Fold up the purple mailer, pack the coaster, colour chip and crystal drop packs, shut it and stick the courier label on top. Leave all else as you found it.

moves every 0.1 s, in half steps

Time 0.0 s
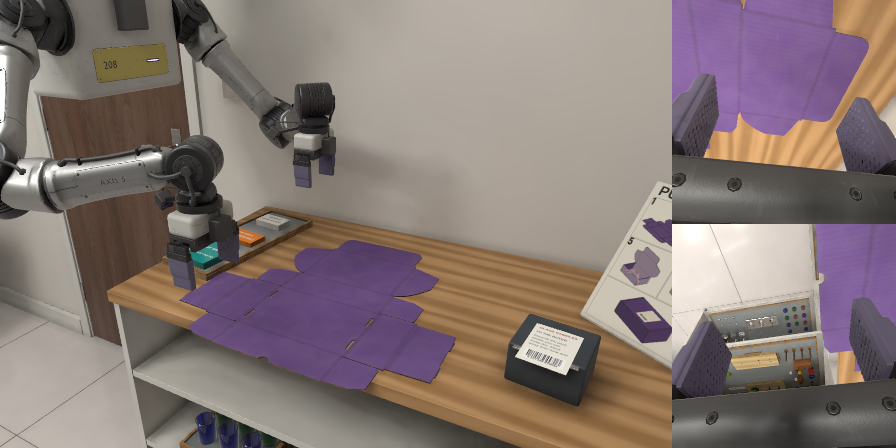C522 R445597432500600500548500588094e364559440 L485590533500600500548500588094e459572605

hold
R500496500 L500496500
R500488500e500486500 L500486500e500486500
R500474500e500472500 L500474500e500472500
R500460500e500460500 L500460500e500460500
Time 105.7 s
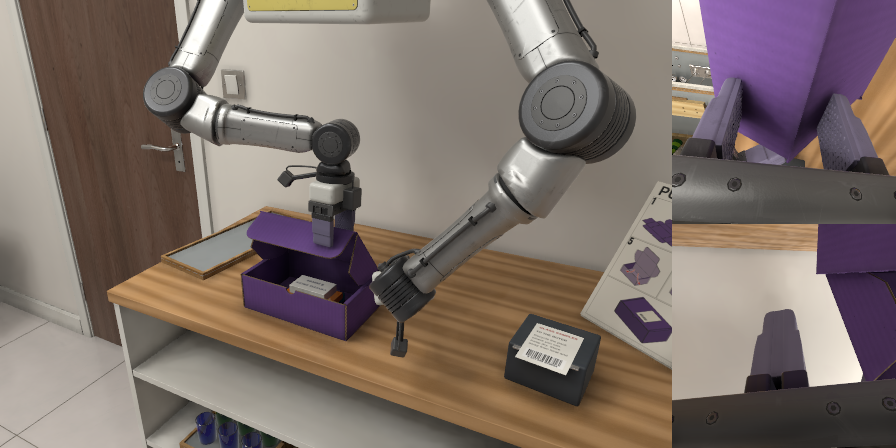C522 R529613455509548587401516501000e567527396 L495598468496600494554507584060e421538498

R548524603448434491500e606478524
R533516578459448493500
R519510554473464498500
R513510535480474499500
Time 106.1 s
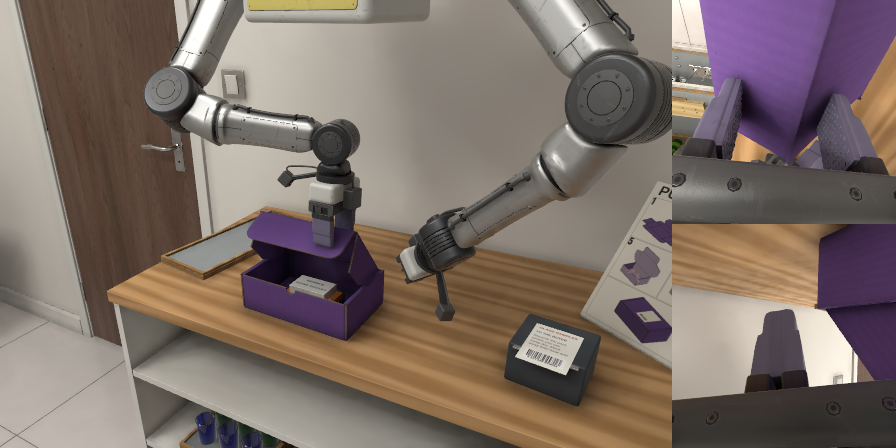C522 R535617469484569571408515464000e582523399 L496598468496600494554507584060e421538498

R517508534483476496500
R515506536484478498500
R515508536484478498500e562514556
R512510541479474497500e573518579
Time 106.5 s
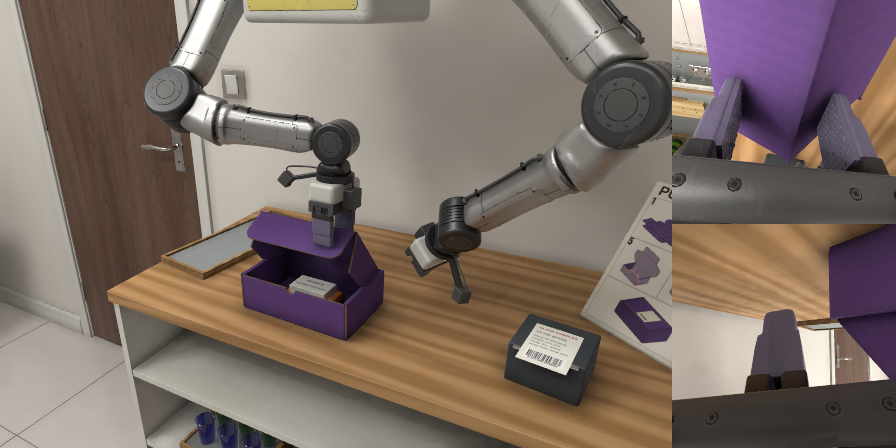C522 R538618477475577559415512448000e590525406 L496598468496600494554507584060e421538498

R504512542477472495500e576522597
R500514544475470495500e569522608
R498514545473468496500e557520611
R484514547469464496500e545524625
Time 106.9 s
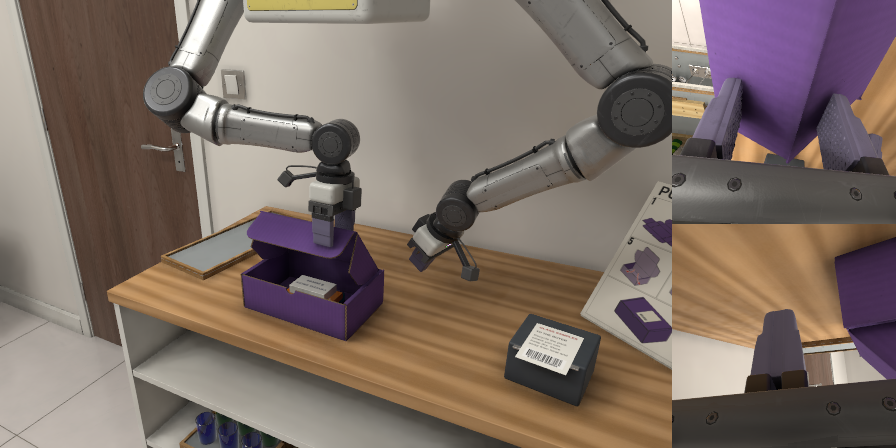C522 R538621486467587538429503430000e603529427 L496598468496600494554507584060e421538498

R448518549461454495500
R416522550457446494500e498552694
R396522552469460494500e456560655
R391524543486482498500e426560593
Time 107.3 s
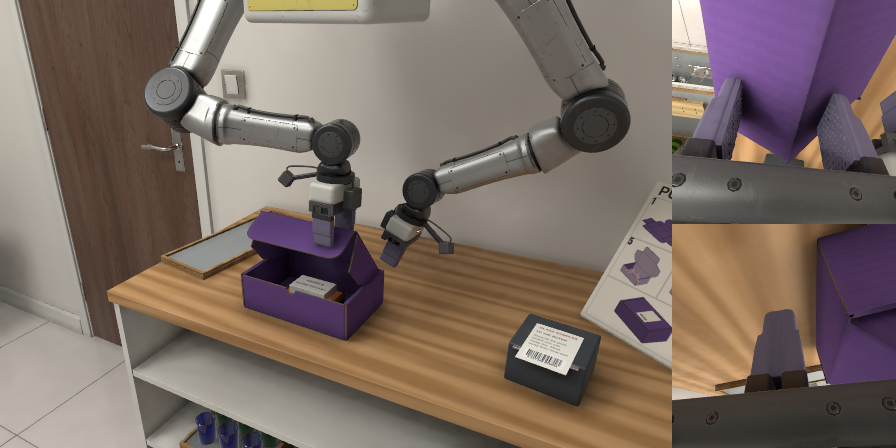C522 R522625496464593506453487413000e603539460 L496598468496600494554507584060e421538498

R411528514
R446528491
R477518479
R490506483
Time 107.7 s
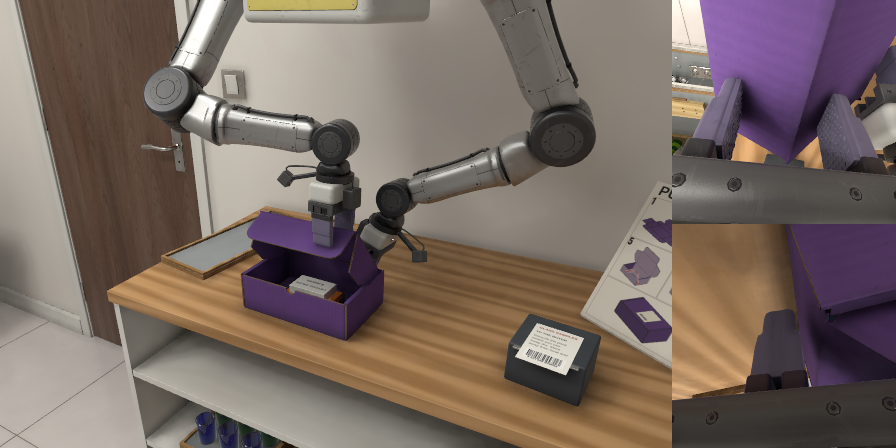C522 R511629495463593505453486413000e593546463 L495598468496600494554507584060e421538498

R497500492
hold
hold
R500500500 L502516500502496498500
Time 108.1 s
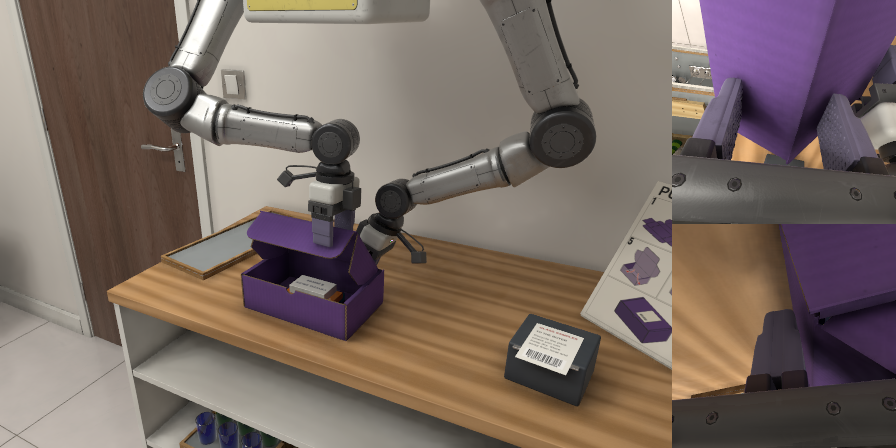C522 R511629495463593505453486413000e592546462 L495598468496600494554507584060e421538498

L502534500507490495500
L502550502517492490500
L500554502524496487500
L501552504524500487500
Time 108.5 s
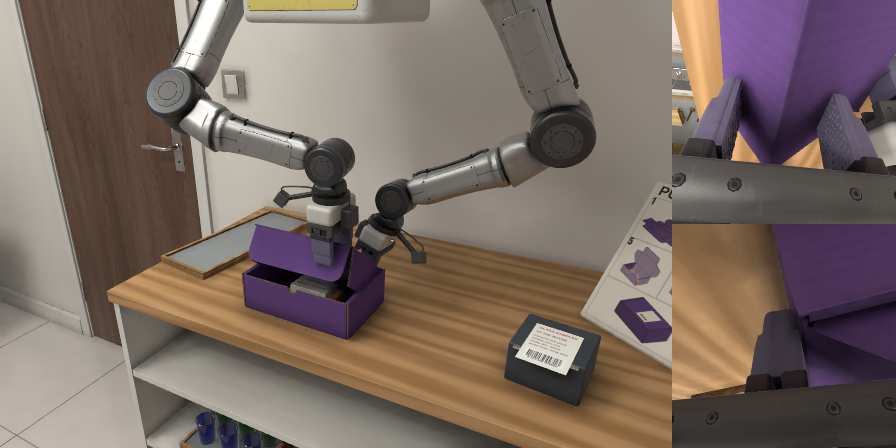C522 R511629495463593505453486413000e592546462 L495607467503600506550493586061e422538498

L503548504520500487497
L500542502522500487509
L497534496528500484500e516508502
L495530491532502482500
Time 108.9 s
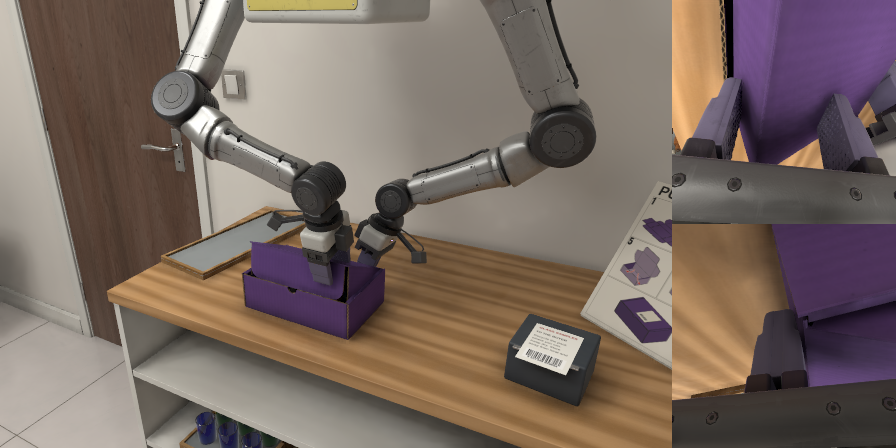C522 R511629495463593505453486413000e592546462 L495615467513596523548473584060e425540498

L492530489528502484500
L492526485504500497500
L492524483478500513500
L492520485460502521500
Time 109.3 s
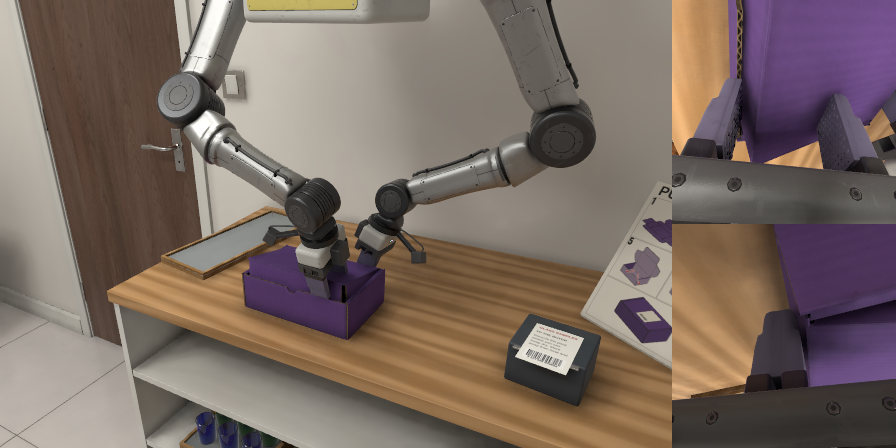C522 R511629495463593505453486413000e592546462 L493620464512597522548475584060e428540497

L492518485457502524500
L492518489463500523500
L495518493468500518500
L497514496481500511500
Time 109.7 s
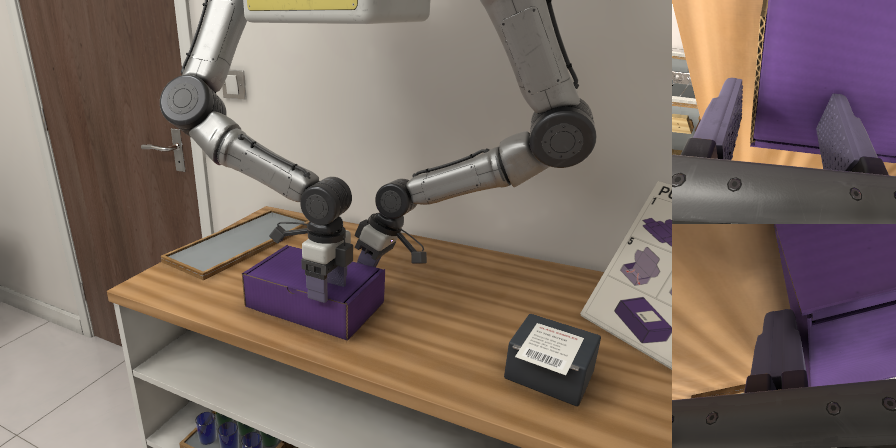C522 R511629495463593505453486413000e592546462 L492623462498600497551504586060e428542499

L500510500
hold
hold
hold
R514468500500500500530 L500492500498500500460
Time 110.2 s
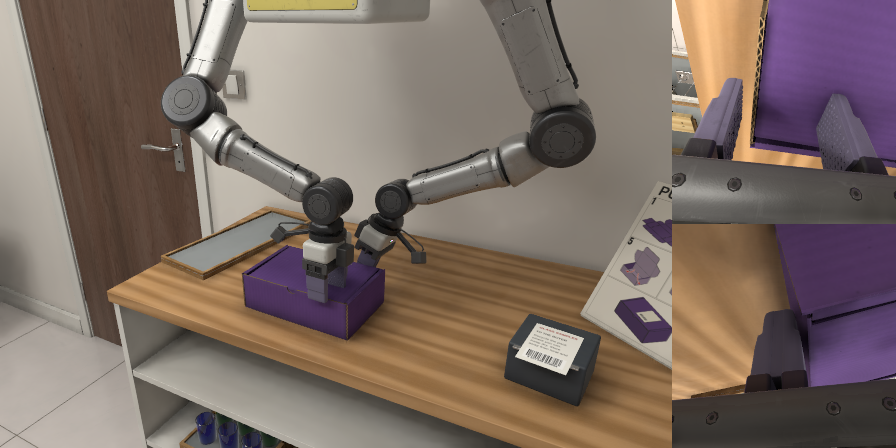C522 R511629495463593505453486413000e592546462 L492623462498600496550504586060e429542499

R529436494500500498500 L500476500500500500460
R555418470507502491500 L501456504500500500460
R569420442514504484500 L501446510502500500500
R579434415525508476500e548440375 L501452522502500500460
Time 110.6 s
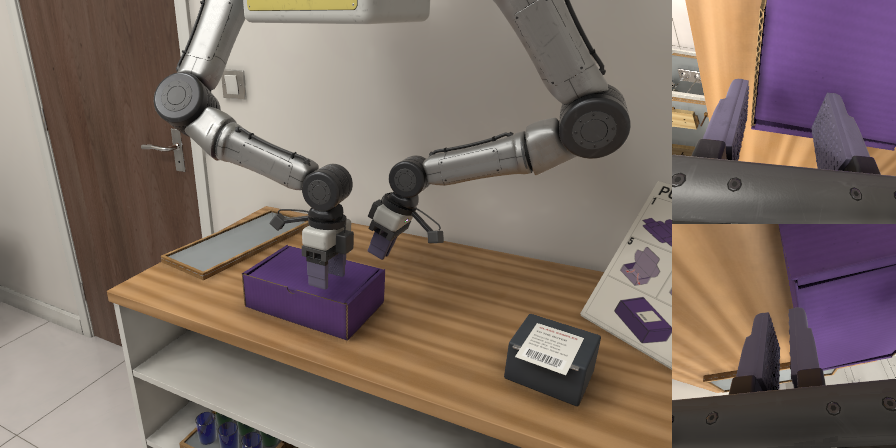C522 R520615489469595510451493413017e603539452 L492616463498600496551504586047e425540499

R584450402532512467500e529436355 L503464538502500498460
R580468390535512463500e508432350 L501476552502500498462
R575480385537512463500e496430361 L500480557
R571494380537512463500e484436383 L502482560504500499500
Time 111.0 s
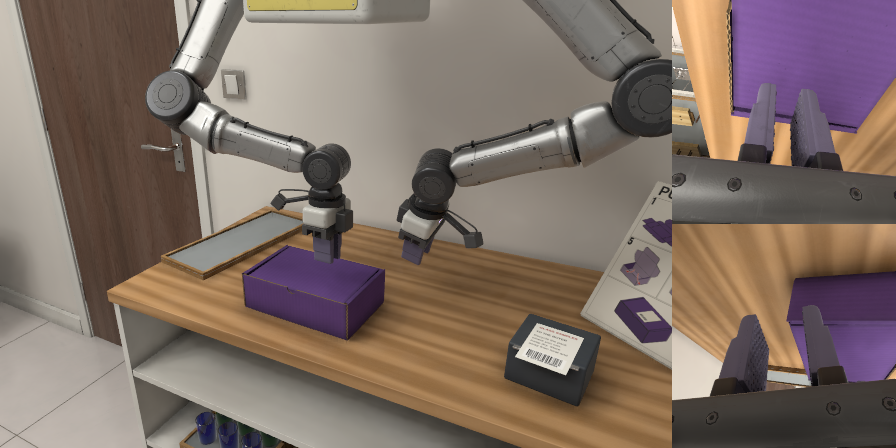C522 R537607467494594534447526419030e606525423 L492609473499600497551503586011e420540503

R568504376537512461500e478448408 L504484560
R564508374535512461500e475464431 L502482558
R562508375535510463500e471480449 L501484556502500500500
R560506375537510463500e465496462 L502488546504500497500
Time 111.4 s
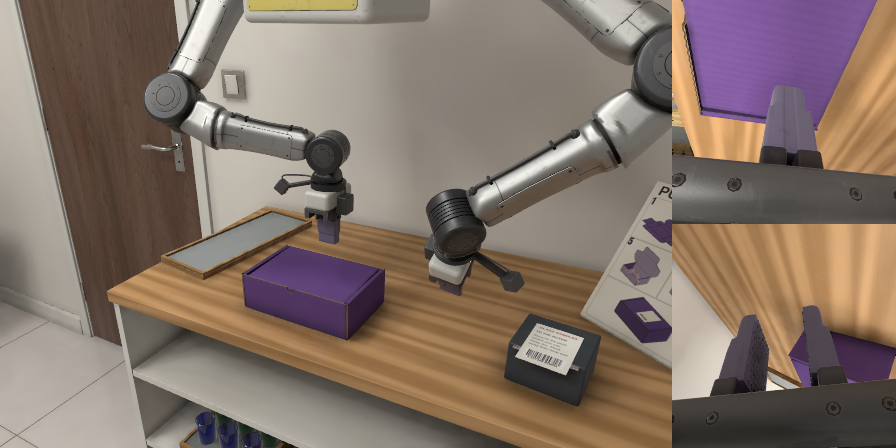C522 R551608442521580556452558434030e601517407 L493606485499600499551501586000e417541508

R560504375537510463500e456510470 L502490532
R560506375535512463500e446522475 L500496514
R559508381535512463500e433534481 L501498506
R550518405530510468500
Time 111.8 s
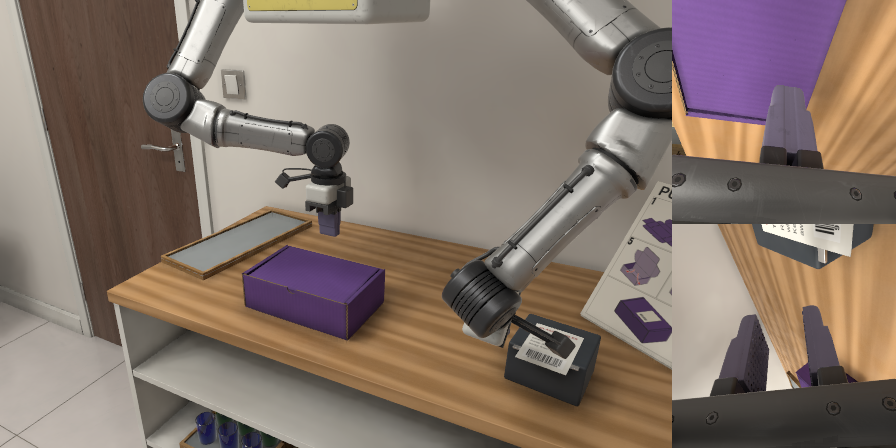C522 R563609416544555571467583456030e590520402 L493604489500600500551500586000e416541511

R539532432525508474500
R536542451521510477500
R528548470516508482500
R515554494
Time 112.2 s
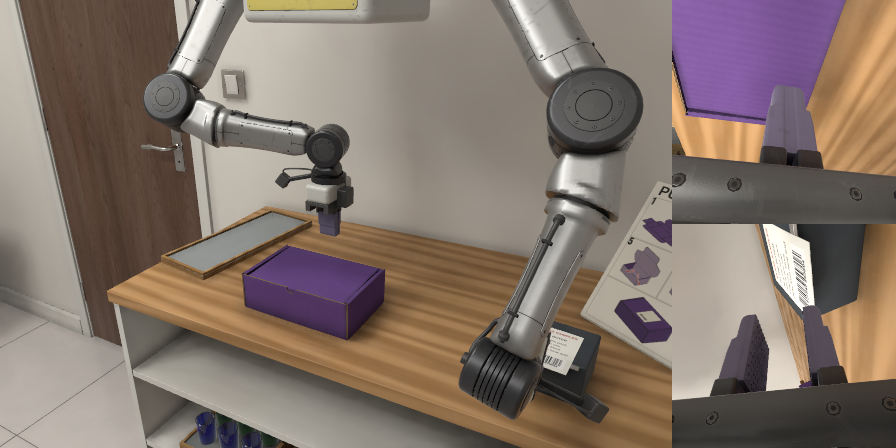C522 R570617404554535577479594472030e572531403 L493604489500600500551500586000e416541511

R509544509
hold
hold
hold
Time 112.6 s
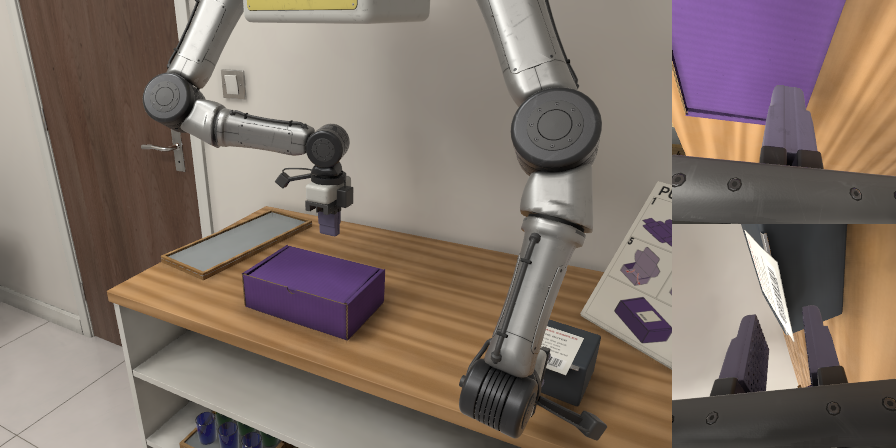C522 R571622405555534576480594472030e566536406 L493604489500600500551500586000e416541510

hold
hold
R507502509
R515504520
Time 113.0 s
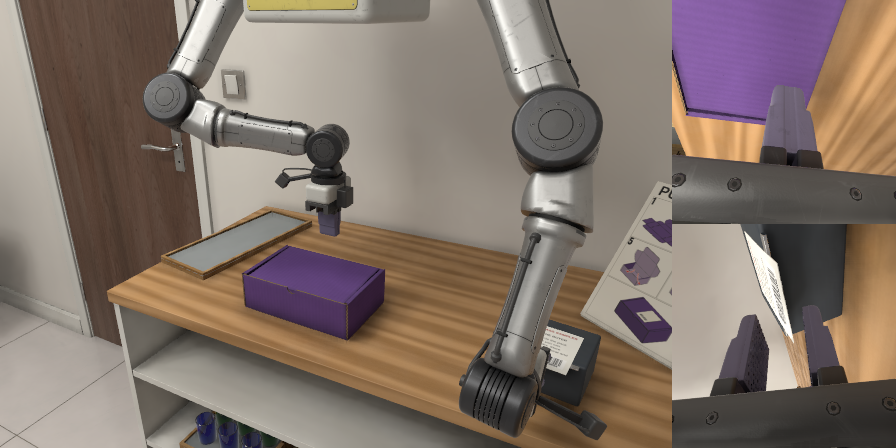C522 R571622405555534576480594472030e567536406 L493604489500600500551500586000e416541511

R520502528
R520500528500500500490
R515500520
R510500513
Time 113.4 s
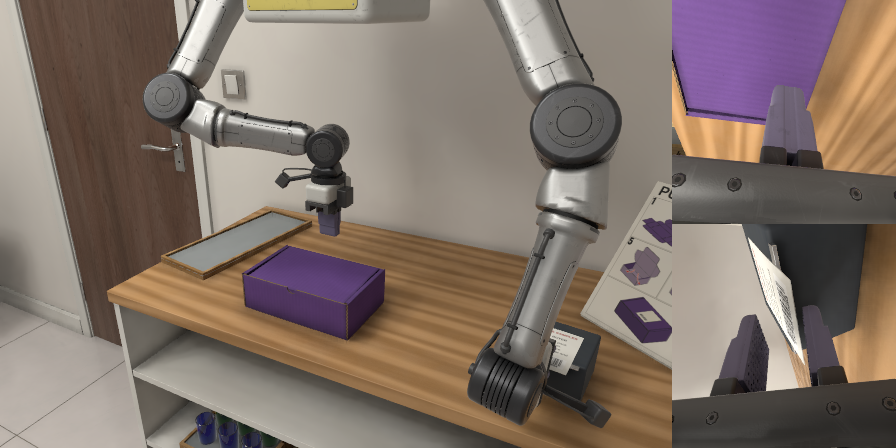C522 R576623411556534576480594472030e573535407 L493604489500600500551500586000e416541510

R503500506
hold
hold
R500500500500500500480
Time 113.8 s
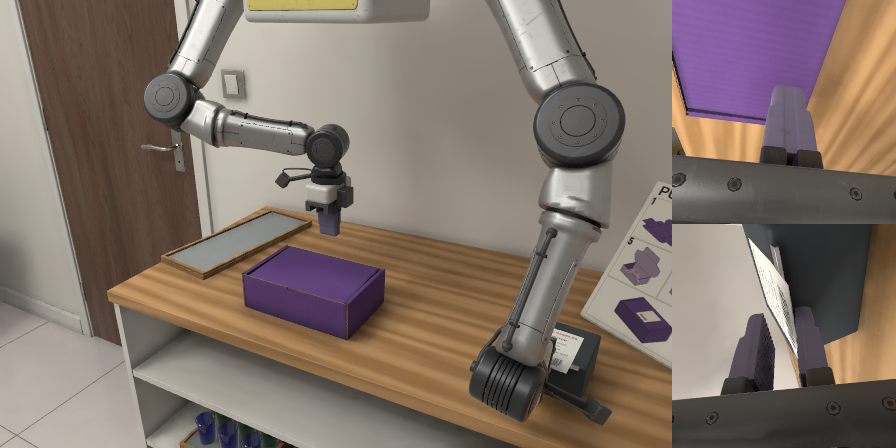C522 R576623411555534576480594472020e573534407 L493604489500600500551500586000e416541511

hold
hold
hold
hold
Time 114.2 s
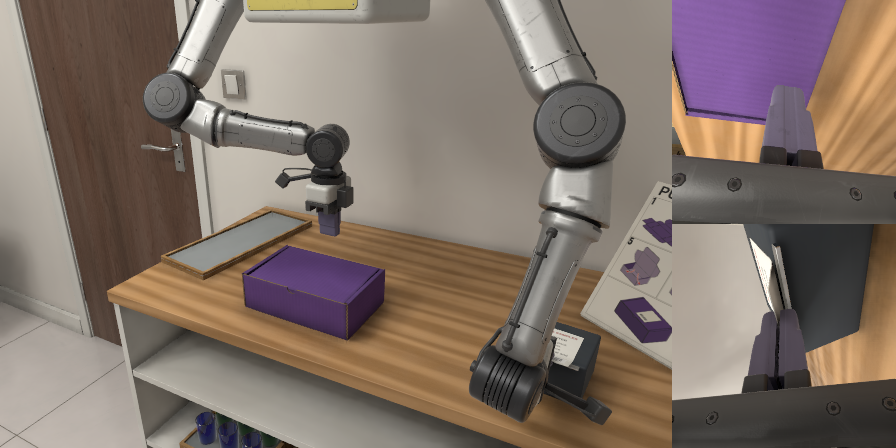C522 R576622412555534576480594473000e573534407 L493604489500600500551500586000e416541511

hold
R498498498 L500502500
R495494495
R493484491 L500502502
R490476487 L500502500
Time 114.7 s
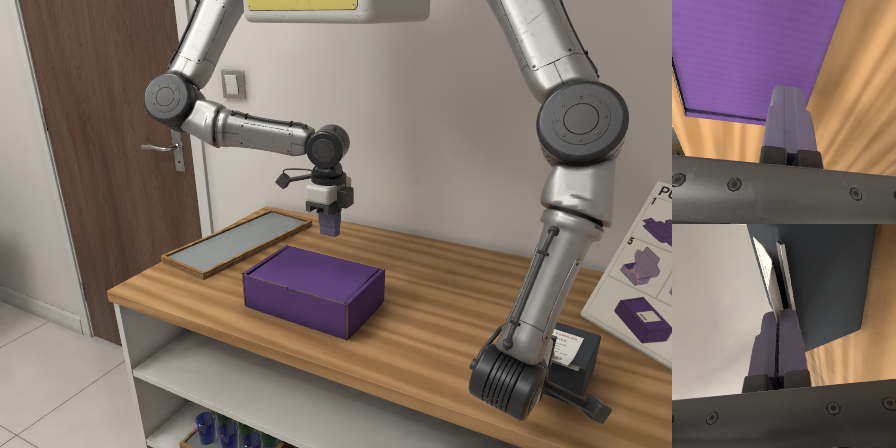C522 R575621411555534576480594472000e574533406 L493605489500600500551500586000e416541511

R490462485 L500504500
R490448487
R485430492 L500502502
R474422503e550454481 L500502502
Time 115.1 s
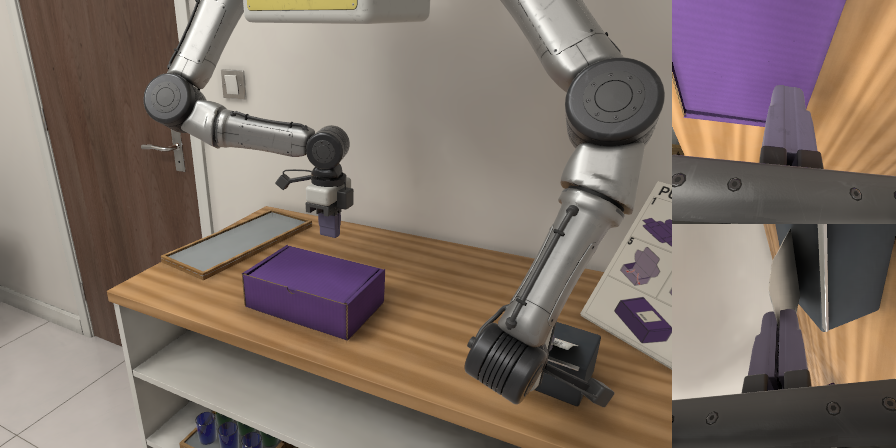C522 R573610408555535576480594472000e581526401 L493605489500600500551500586000e416542511

R448440531e526468484 L502504502
R419466561502496500500e497492490 L500504502
R401486578 L498502502
R402496582502496500500 L498502502
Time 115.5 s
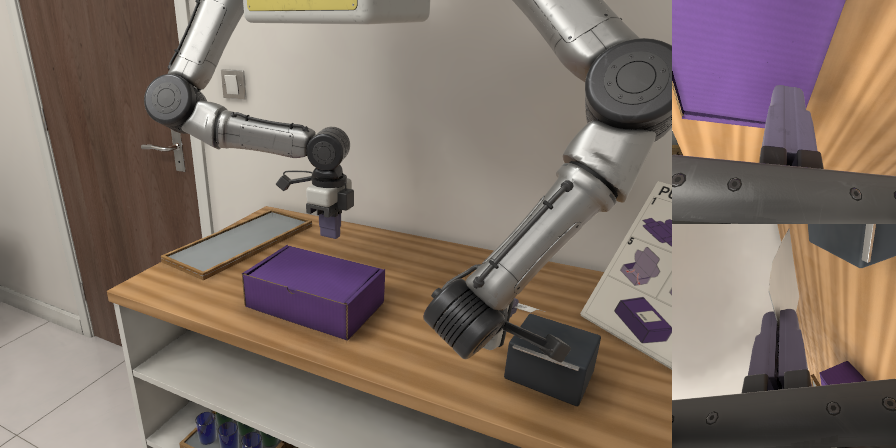C522 R559602418555534576480594472000e583523399 L493606490500600500551500586000e417542511

R402500580500496500500 L502504502
R401500578500496500500
R401500578500496500500e455542524 L500502500
R404500580500496500500e451544529 L498502500
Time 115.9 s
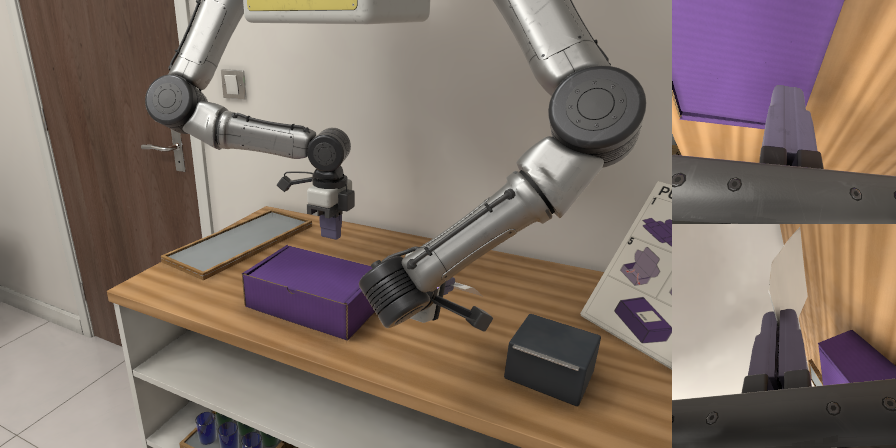C522 R538601435553535578481594471000e574531403 L494607490500600500551500586000e417542511

R404500581502496500500e447544529 L500504502
R403498578500496500500e441542528
R403498578500496500500e438540531 L500502502
R403498578500496500500e432536535 L500502502
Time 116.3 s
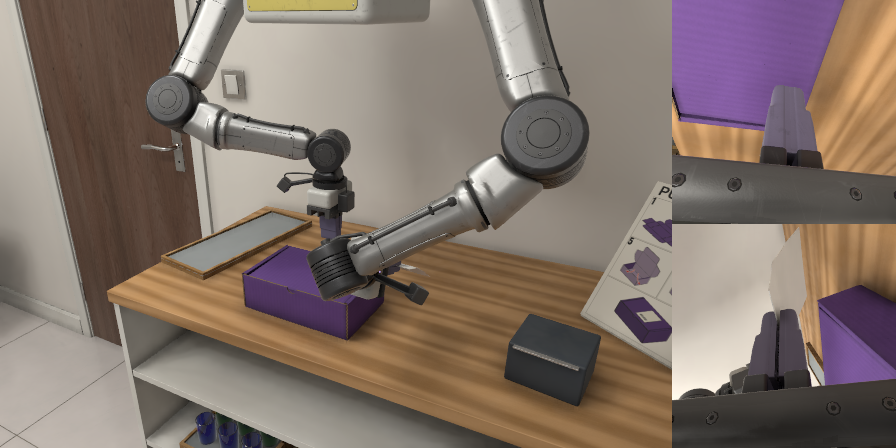C522 R518601451551534579482594471000e562539409 L494607490500600500551500586000e417542511

R401500578500496500500e427536540 L500504502
R401502578500496500500
R401506576500496502500 L502502500
R404510569500496502500 L502502500
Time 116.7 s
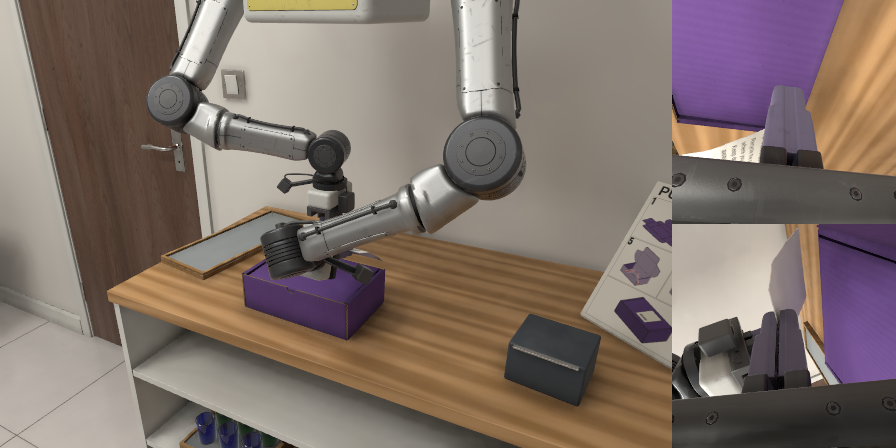C522 R498602467549534580482594471000e546546418 L494608490500600500551500586000e417542512

R420514553
R446512533 L500502502
R474508516
R491504505
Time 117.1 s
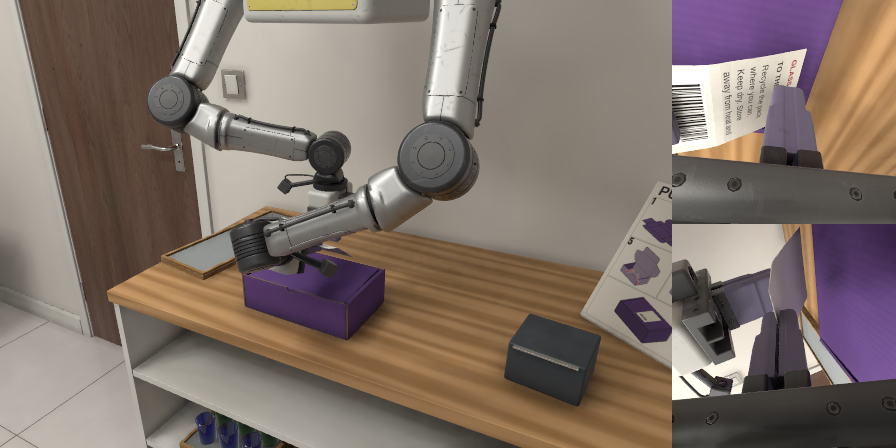C522 R486604476548534581482594471000e534549424 L494608491500600500551500586000e418543512

hold
hold
R500518498500498500500
R497538496 L500502498
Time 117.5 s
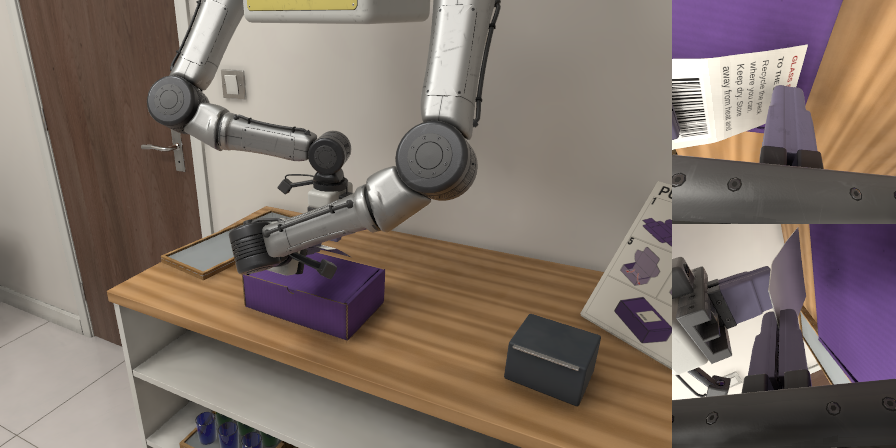C522 R485605475547534581482594470000e533549425 L494608491500600500551500586000e418543512

R495546495 L499514496
R493542491 L497530494
R492540487 L497542494
R492538487 L497546494
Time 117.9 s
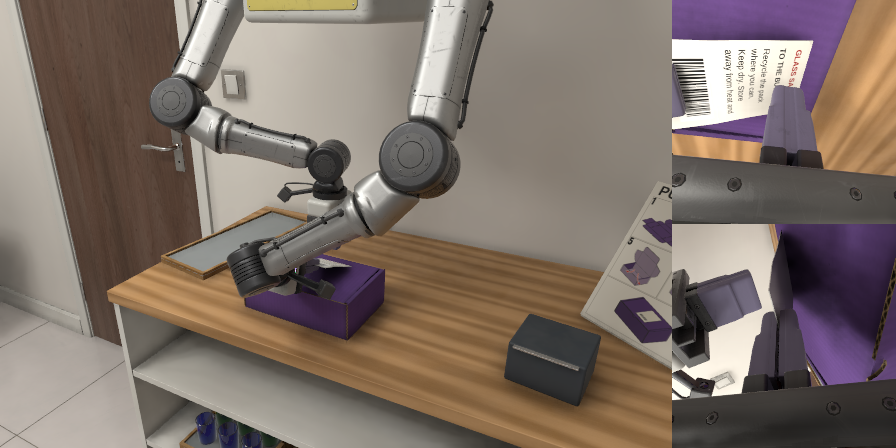C522 R484614474547534581483594471000e527549429 L494613489500600500551500586000e419543512

R492534489 L497544494
R495528493 L497542494
R499516496 L498536498
R500506500500500500511 L500528500
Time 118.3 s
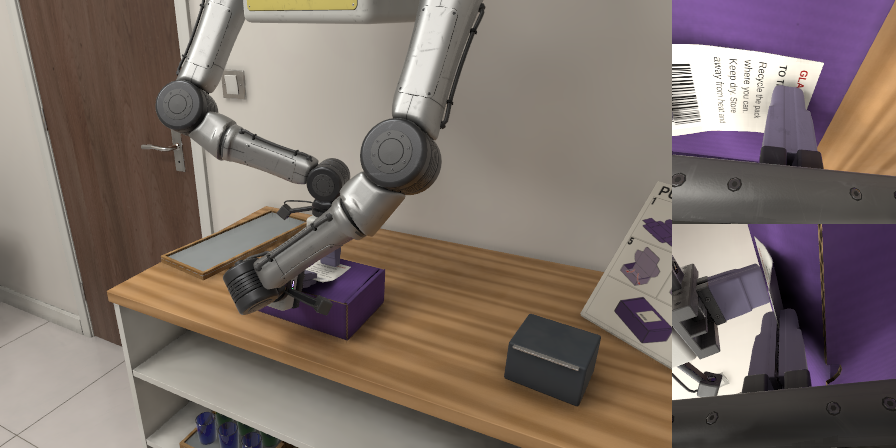C522 R483620472547534581483594471000e521549432 L493622488500600500551500586000e422545512

L500516502
hold
hold
hold
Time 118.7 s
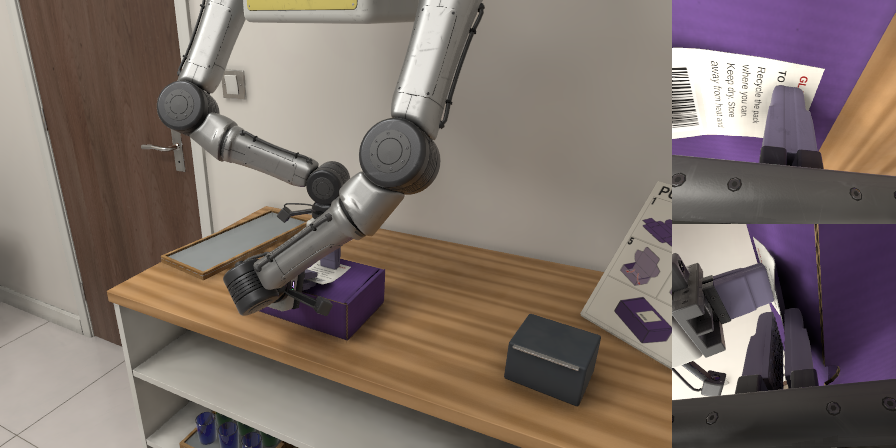C522 R483620472547534581483594471011e521549432 L493623489500600500551500586000e422545513

hold
hold
hold
R497496492
R490492483 L500508500
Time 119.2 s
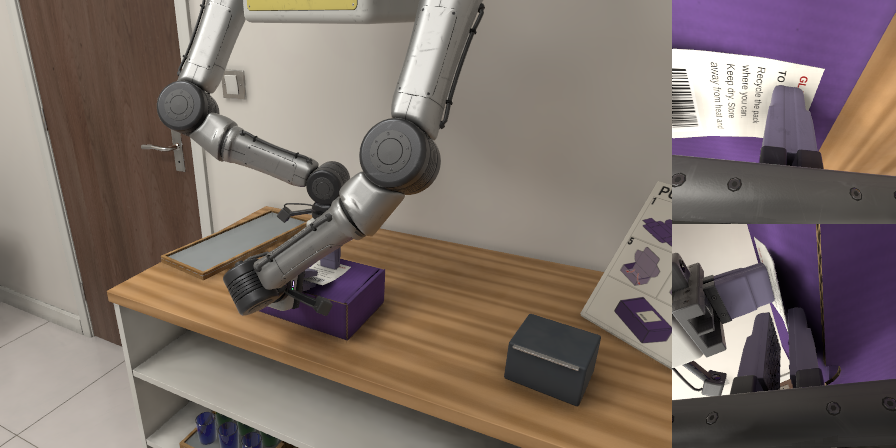C522 R483620472547534581483594471012e521549432 L493623489500600500551500586000e422545513

R479490464 L500498498
R477486451500500500540 L495488493
R494470442500500500540 L482490468
R519454443500500500540e552492449 L471500447
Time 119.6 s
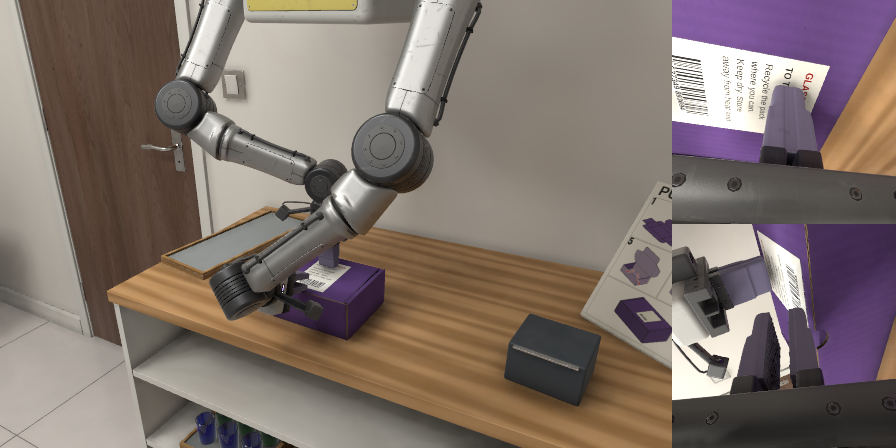C522 R479616463547534581483594471012e519547427 L491622486500600500551500586000e421544511

R547450447500500500540e581494443 L478512455
R561454456500500500540e588492448 L491518481
R570460466500500500540 L498514498
R575462472500500500540 L500508500
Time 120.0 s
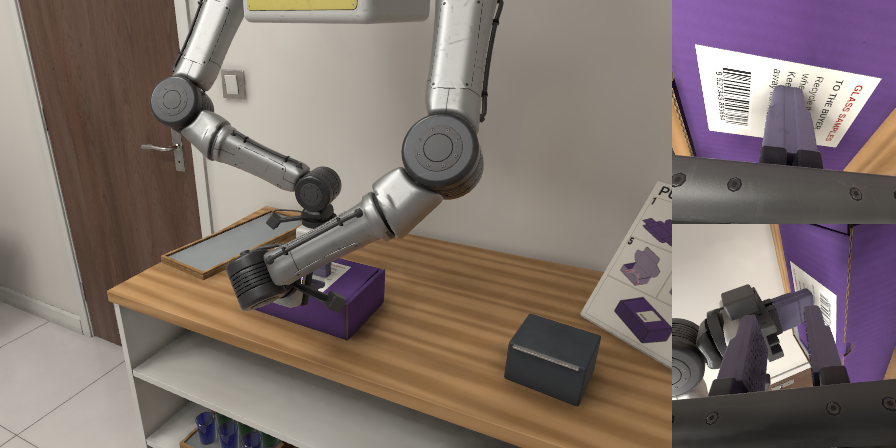C522 R490607453547535581482594470037e536545416 L489623480500600500551500586000e420543509

R581464473500500498540 L498498498
R579466473502500498540e576468451 L495488493
R577466472502500500540 L482490468
R573466472 L471500447
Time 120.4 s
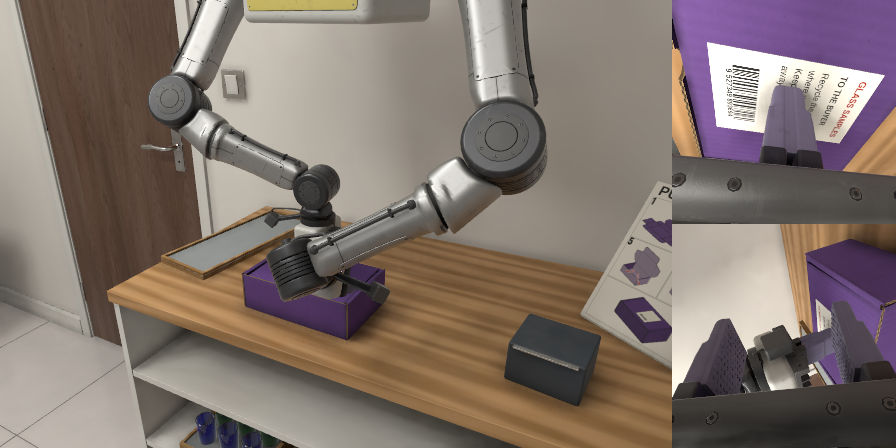C522 R507599448547535581483594470073e553539406 L487622478500600500551500586000e419542507

R560474478 L476512457
R542482484 L487518482
R521490493 L496514499
L498510500
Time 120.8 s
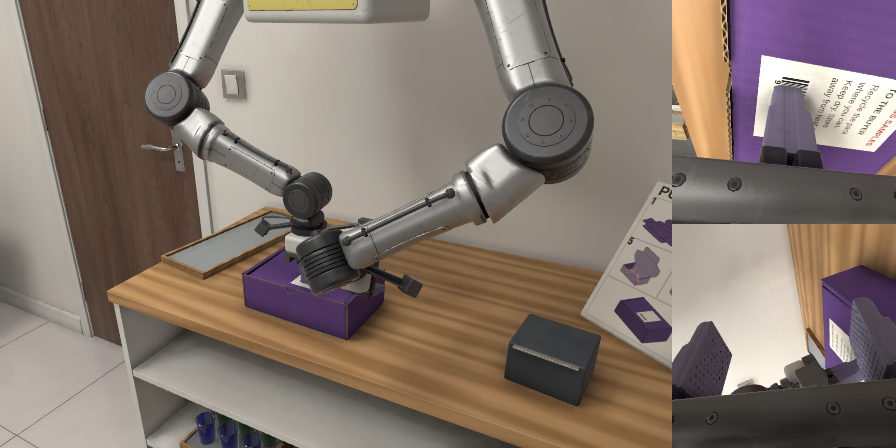C522 R516595444547535581483594470094e563534403 L484624472500600500551500586000e419540505

hold
hold
hold
R500500500 L498492500500498500540
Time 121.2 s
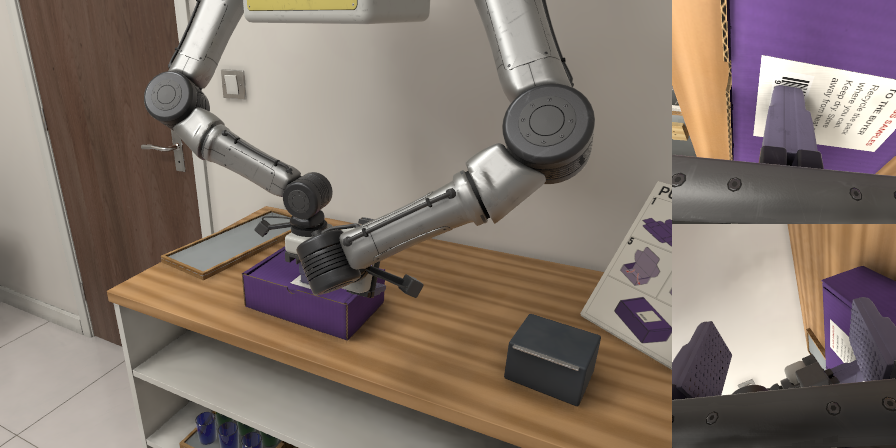C522 R516595444547534581483594470094e563534403 L484624472500600500551499586000e419540505

L496472501498498500540
L488448504498500500540
L477438511500500500540e459480510
L460444515500500500540
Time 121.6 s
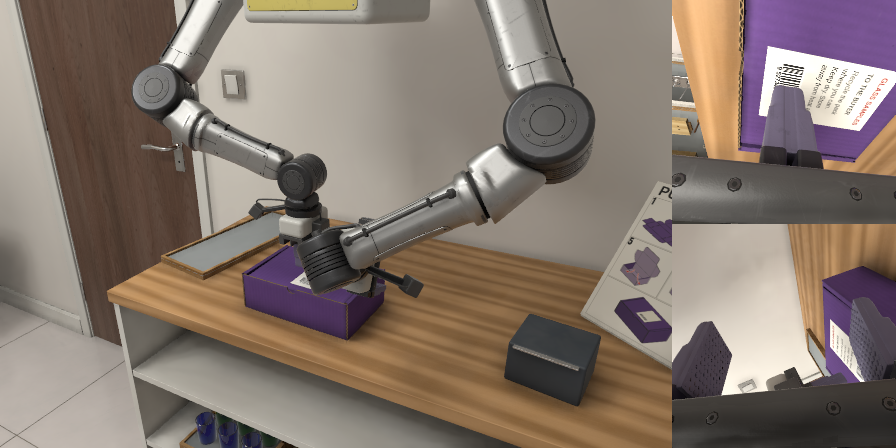C522 R516595444547534581483594470094e563534403 L481613473500600500550500587000e413537505

L446456521500500500540
L437466525500500500540
L435472527500500500540
L435474529502500500540
